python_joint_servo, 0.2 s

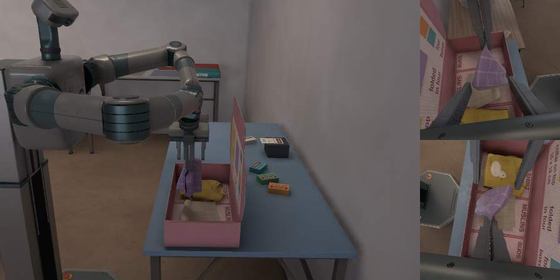R joints 98 40 -99 116 -81 68 -18, 537 -101 222, -1 29 -96, 100 3 0, 3. L joints 103 35 -115 116 -77 33 -17, 537 -1 212, 2 -62 -78, -100 -3 0, 78. Torso joints 747. Base. Camera 608 -1289 752, 0 94 -34, 100 1 3
right.servo_j([1.709, 0.701, -1.728, 2.020, -1.418, 1.183, -0.315])
right.gripper.move(0.003)
left.servo_j([1.794, 0.617, -2.000, 2.028, -1.342, 0.569, -0.303])
left.gripper.move(0.078)
torso.move(0.747)
base.move(0.000, 0.000, 0.000)

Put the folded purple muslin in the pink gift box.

right.servo_j([1.709, 0.701, -1.729, 2.019, -1.417, 1.183, -0.315])
right.gripper.move(0.005)
left.servo_j([1.686, 0.660, -1.958, 2.017, -1.325, 0.471, -0.405])
